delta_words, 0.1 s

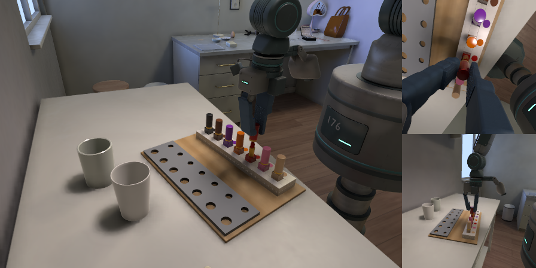R 143 300 558, 0 100 0, 80 0 60, 18. Base. Camera 419, 1 50 87, 100 -3 0

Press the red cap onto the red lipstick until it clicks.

R right 1 close 18 B500500500
